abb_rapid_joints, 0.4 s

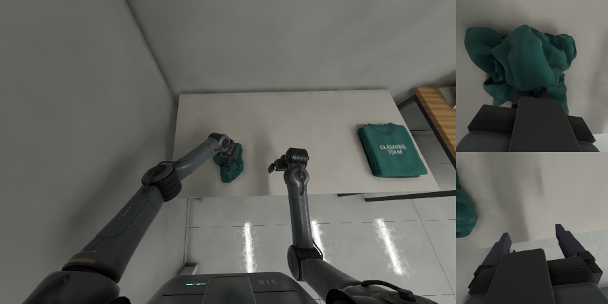R joints -4 1 3 104 5 -100 -8, 409 -279 136, 0 0 -100, 0 -100 0, 94. L joints 51 -3 -81 40 -51 -33 100, 526 -22 45, 17 -5 -98, -26 -96 1, 16. Torso joints 608. Base. Camera 216 -2 915, 36 -1 -93, -3 -100 0
T_ROB_R: MoveAbsJ [-3.7,0.8,3.2,104.1,5.4,-100.4,-8.4], vmax, fine, tool0;
T_ROB_R: g_MoveTo 94.0;
T_ROB_L: MoveAbsJ [50.8,-2.9,-81.0,39.7,-51.1,-33.3,100.0], vmax, fine, tool0;
T_ROB_L: g_MoveTo 15.9;
Set_torso [607.7];
Set_base [0.0,0.0,0.0];

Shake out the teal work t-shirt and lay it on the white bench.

T_ROB_R: MoveAbsJ [-3.7,0.8,3.1,104.1,5.4,-100.5,-8.4], vmax, fine, tool0;
T_ROB_L: MoveAbsJ [56.6,-1.0,-93.4,46.2,-52.7,-26.3,113.3], vmax, fine, tool0;
T_ROB_L: g_MoveTo 8.3;
